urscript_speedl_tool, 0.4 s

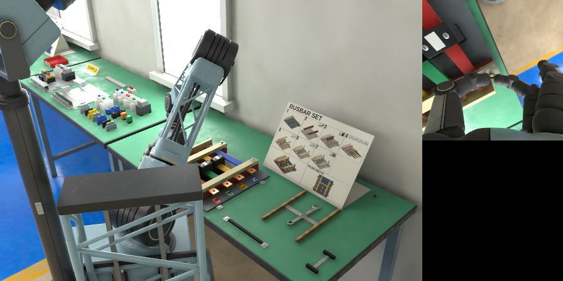R -216 981 1543, -20 98 -4, -96 -21 -20, 6, tips 0 -16 158, 30 101 174, 0 13 160, -30 101 173. Base. Camera 1066, -2 49 87, 100 4 0

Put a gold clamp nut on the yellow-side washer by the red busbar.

speedl(in_tool([0.001, -0.002, 0.009, 0.00, 0.01, 0.00]), a=5)
rq_move(255)
set_thumb([0.000, 0.000, 0.000])
set_index([0.000, 0.000, 0.000])
set_middle([0.000, 0.000, 0.000])
set_ring([0.000, 0.000, 0.000])
set_base([0.000, 0.000, 0.000])
